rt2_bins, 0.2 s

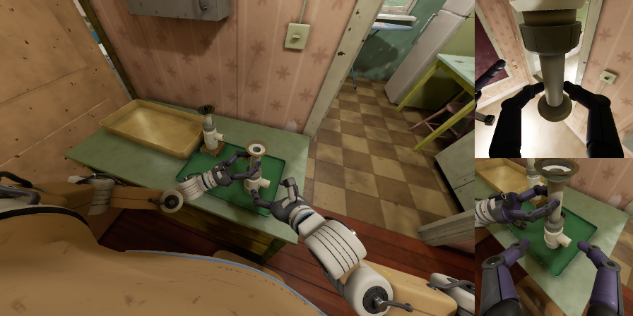R 345 25 195, 64 53 -56, 64 -77 0, 79, tips 0 -48 146, 0 47 146. L 425 98 210, 62 -73 28, 76 65 -1, 26, tips 0 21 145, 0 -21 146. Base. Head 21 50. Camera 89 29 625, 60 23 -77, 36 -93 0

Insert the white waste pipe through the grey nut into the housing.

0 128 128 128 128 128 128 96 128 128 128 128 128 128 129 128 114 129 127 128 233 128 128 128 128 128 128 128 128 128 128 128
